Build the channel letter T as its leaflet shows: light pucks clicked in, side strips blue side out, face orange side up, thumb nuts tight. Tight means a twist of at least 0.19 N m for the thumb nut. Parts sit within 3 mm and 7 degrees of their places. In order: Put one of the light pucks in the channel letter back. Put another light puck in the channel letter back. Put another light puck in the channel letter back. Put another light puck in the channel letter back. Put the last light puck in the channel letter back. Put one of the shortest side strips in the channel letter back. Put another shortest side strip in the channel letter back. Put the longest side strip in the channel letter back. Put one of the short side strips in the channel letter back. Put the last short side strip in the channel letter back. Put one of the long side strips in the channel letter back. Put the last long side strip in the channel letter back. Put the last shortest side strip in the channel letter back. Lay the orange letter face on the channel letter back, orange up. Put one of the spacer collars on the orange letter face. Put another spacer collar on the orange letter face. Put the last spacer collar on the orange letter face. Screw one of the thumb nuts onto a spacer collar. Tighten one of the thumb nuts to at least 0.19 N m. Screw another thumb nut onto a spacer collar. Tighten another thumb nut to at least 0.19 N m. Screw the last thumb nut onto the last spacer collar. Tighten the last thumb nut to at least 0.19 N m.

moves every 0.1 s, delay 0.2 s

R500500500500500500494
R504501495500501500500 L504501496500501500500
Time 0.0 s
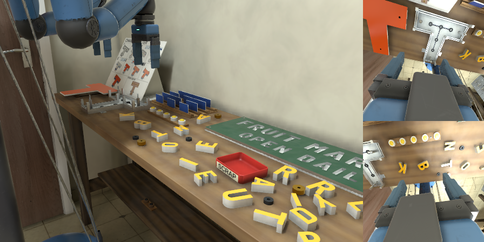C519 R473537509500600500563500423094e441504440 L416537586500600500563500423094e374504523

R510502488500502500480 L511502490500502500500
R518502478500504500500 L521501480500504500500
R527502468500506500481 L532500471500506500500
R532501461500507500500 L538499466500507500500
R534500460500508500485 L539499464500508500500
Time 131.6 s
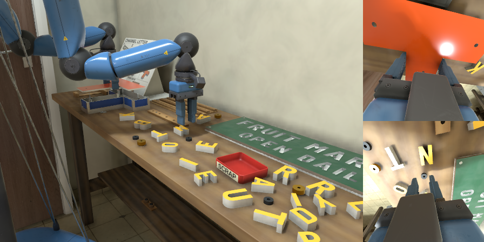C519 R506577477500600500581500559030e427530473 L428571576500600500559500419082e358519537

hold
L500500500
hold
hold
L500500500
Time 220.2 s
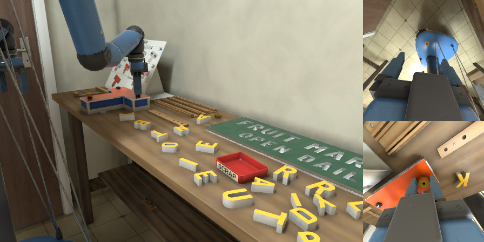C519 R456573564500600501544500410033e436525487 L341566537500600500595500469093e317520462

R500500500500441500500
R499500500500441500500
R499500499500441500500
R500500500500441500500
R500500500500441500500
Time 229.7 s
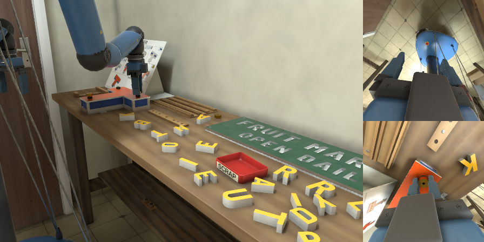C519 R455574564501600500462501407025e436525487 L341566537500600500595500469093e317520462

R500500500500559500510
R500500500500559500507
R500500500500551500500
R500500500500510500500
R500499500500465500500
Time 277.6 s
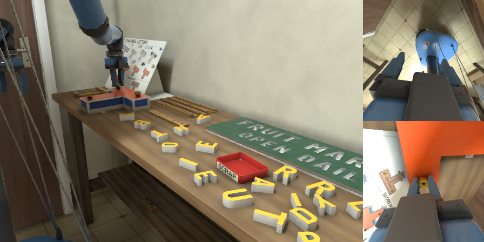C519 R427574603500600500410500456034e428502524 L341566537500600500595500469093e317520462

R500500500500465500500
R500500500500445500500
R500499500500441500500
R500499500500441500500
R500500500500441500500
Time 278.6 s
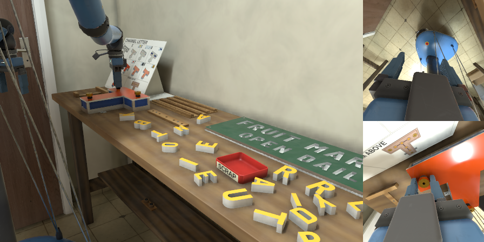C519 R427574603500600500557500418033e428502524 L341566537500600500595500469093e317520462

R500499500500441500500
R500500500500441500500
R500500500500441500500
R500500500500441500500
R500499500500441500500
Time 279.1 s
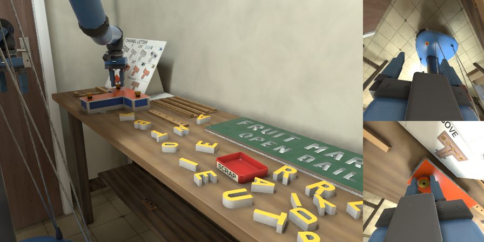C519 R427574603500600500597500526033e428502524 L341566537500600500595500469093e317520462

R500500500500440500500
R500500500500441500500
R500500500500441500500
R500499500500441500500
R500499499500441500500
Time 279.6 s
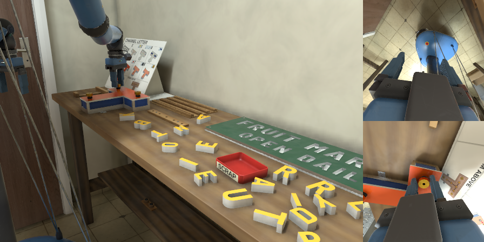C519 R427574603500600500529500596033e428502524 L341566537500600500595500469093e317520462

R500500499500440500488
R500500500500441500500
R500500500500445500500
R500500500500466500500
R500500500500488500500
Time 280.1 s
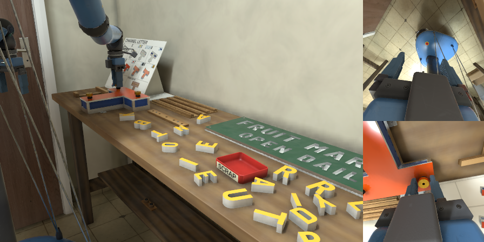C519 R427574603500600499428501569026e428501524 L341566537500600500595500469093e317520462

hold
R500500500500500500494
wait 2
R500500500500522500500
R500500500500543500500
R500500500500550500500
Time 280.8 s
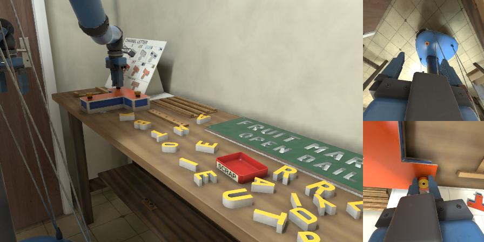C519 R427574603500600499424501565026e428501524 L341566537500600500595500469093e317520462

R500500500500551500500
R500500500500551500500
R500500500500551500500
R500500500500551500500
R500500500500551500500
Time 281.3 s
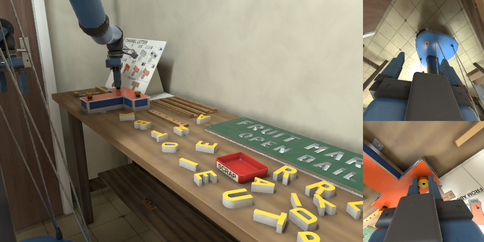C519 R427574603500600499508501600026e428501524 L341566537500600500595500469093e317520462

R500500500500551499500
R500500500500551499500
R500500500500552500500
R500500500500551500500
R500500500500551500500
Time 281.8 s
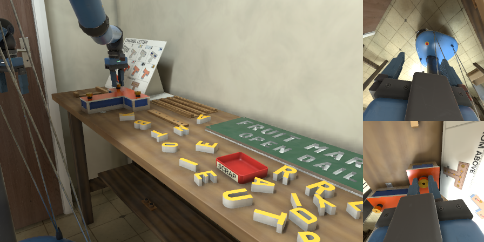C519 R427574603500600500587500549026e428502524 L341566537500600500595500469093e317520462

R500500500500551500500
R500500499500551500500
R500500499500551500500
R500500500500551500500
R499500500500551499500
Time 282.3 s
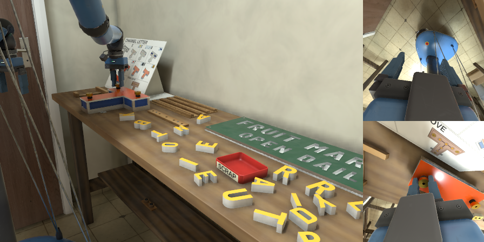C519 R427574603500600500590500457026e428502524 L341566537500600500595500469093e317520462

R499500500500551499500
R499500500500551500500
R499500500500551500500
R499500500500551500500
R499500500500552500500
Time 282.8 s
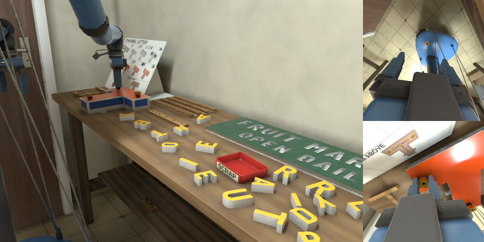C519 R427574603500600500515500401026e428502524 L341566537500600500595500469093e317520462

R500500500500548500500
R501500500500530500500
hold
R500500499
R500500500500499500500
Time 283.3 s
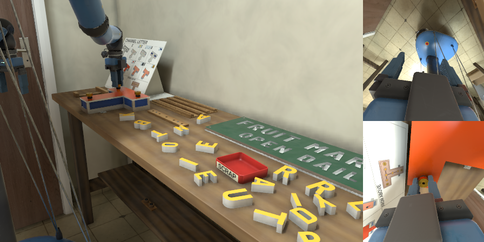C519 R427574603500600500445500417024e428502524 L341566537500600500595500469093e317520462

hold
hold
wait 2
R500500500500512500500
R500500500500525500500
R500500500500532500500
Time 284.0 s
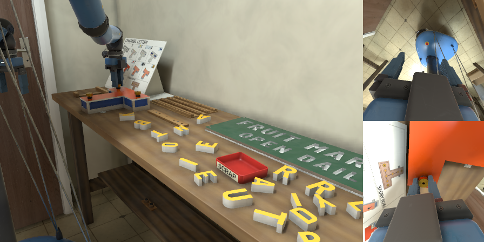C519 R427574603500600500440500420024e428502524 L341566537500600500595500469093e317520462

R500500499500533500500
R500500499500532500500
R500500499500530500500
R500499500500519500500
hold
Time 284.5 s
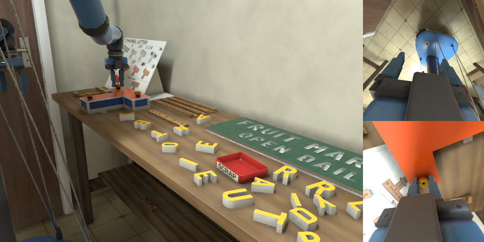C519 R427574603500600500406500466026e428502524 L341566537500600500595500469093e317520462

hold
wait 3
R499498500
hold
hold
hold
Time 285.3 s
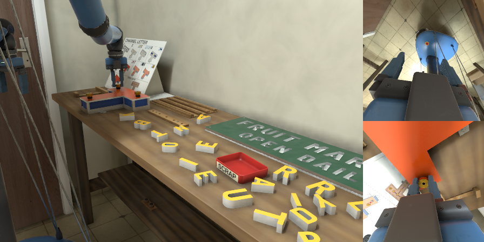C519 R427574603500600500404500471025e428502524 L341566537500600500595500469093e317520462

R499498500500500500510
R499498500500500500508
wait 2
R500500499500487500500
R501501500500464500500
R501501500500448500500
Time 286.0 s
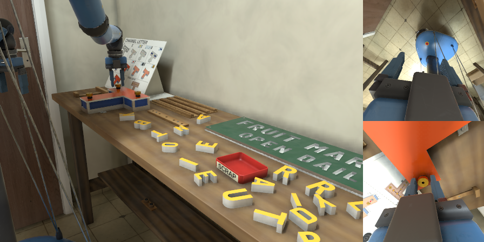C519 R426574603500600500407500464033e427502524 L341566537501600500595500469093e317520462

R500500500500444500500
R500500500500443500488
R500499500500443500500
R500499500500456500500
R500500500500478500500
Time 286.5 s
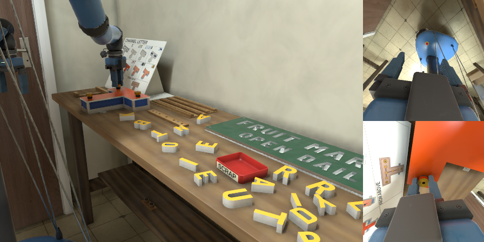C519 R427574603500600500473500404027e427502524 L341566537500600500595500469093e317520462

R500500500500494500493
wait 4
R501501500
hold
hold
R501501500500508500500
R501501500500516500500
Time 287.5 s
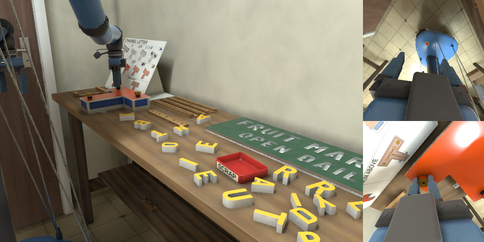C519 R427574603500600500503500400025e428502524 L341566537501600500595500469093e317520462

R500501500500519500500
R500501500500518500500
R500501500500512500504
hold
hold
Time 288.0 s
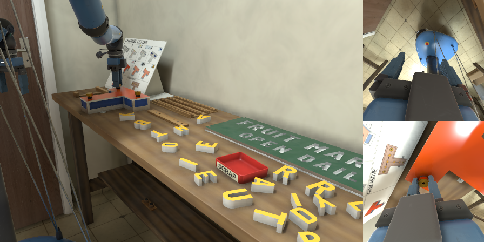C519 R427574603500600500477500403026e428502524 L341566537500600500595500469093e317520462

hold
hold
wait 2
R500500500500501500513
hold
hold
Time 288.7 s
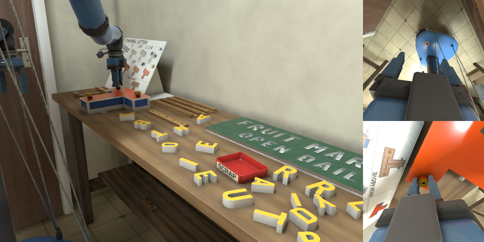C519 R427574603500600500476500403039e428502524 L341566537500600500595500469093e317520462

hold
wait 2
R500494499
R502489496500500500506
R507486486
R513487472500500500515
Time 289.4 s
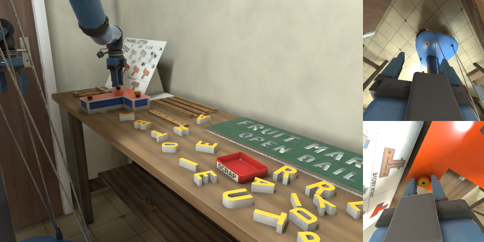C519 R427572603500600500476500403039e428503523 L341566537500600500595500469093e317520462

R519490459
R523495451500500500509
R525497447
R524497447499500500509
R524498447
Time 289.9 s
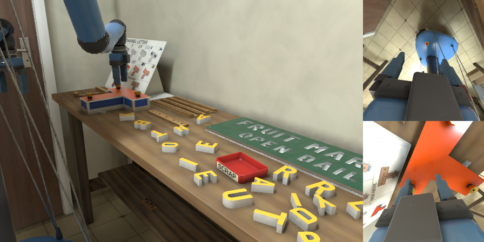C519 R436567584500600501476501403063e432519501 L341566537501600500595499469093e317520462

R524498448499500500510
R525497447
R525497447499500500508
R524498448
R523498451499500499504
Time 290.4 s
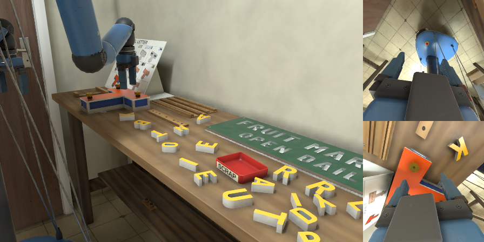C519 R451565552500600501476500403090e433528477 L341566537501600500595499469093e317520462

R518498461
R512498474
R506499487
hold
hold
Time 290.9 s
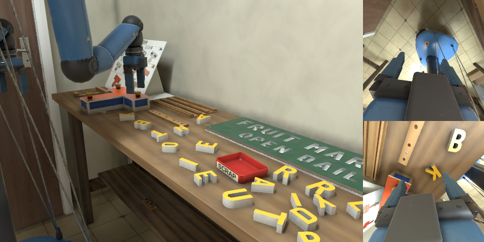C519 R459564535501600500476500403094e431530464 L341566537501600500595500469093e317520462

hold
hold
hold
hold
hold
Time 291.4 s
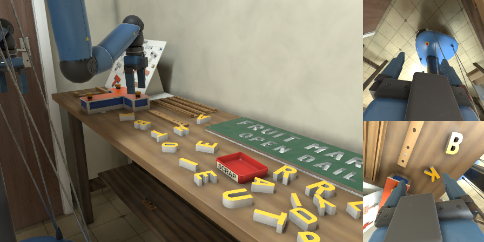C519 R459564534501600500476500403094e431530464 L341566537500600500595500469093e317520462

hold
hold
hold
hold
hold
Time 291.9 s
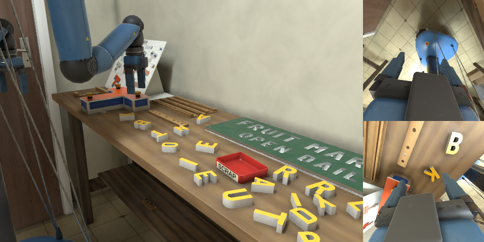C519 R459564535501600500476500403094e431530464 L341566537500600500595500469093e317520462

done
